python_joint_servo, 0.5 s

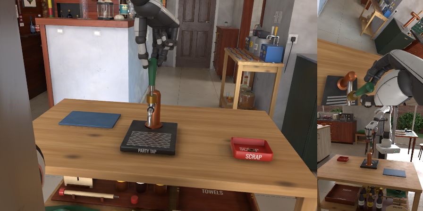R joints 35 3 99 -30 53 12, 537 -356 289, -2 1 -100, 60 -80 -2, 34, tips 21 39 177, 34 94 178, 9 94 178, -14 57 94, -31 55 84. Torso joints 454. Camera -264 -118 443, 89 -30 -34, -31 -95 3
arm.servo_j([0.602, 0.050, 1.721, -0.520, 0.920, 0.212])
arm.gripper.move(0.034)
arm.move_thumb(0.021, 0.039, 0.177)
arm.move_index(0.034, 0.094, 0.178)
arm.move_middle(0.009, 0.094, 0.178)
arm.move_ring(-0.014, 0.057, 0.094)
arm.move_little(-0.031, 0.055, 0.084)
torso.move(0.454)

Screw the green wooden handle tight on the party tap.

arm.servo_j([0.758, 0.075, 1.695, 0.063, 0.913, -0.750])
arm.move_ring(-0.014, 0.058, 0.093)
arm.move_little(-0.030, 0.055, 0.084)
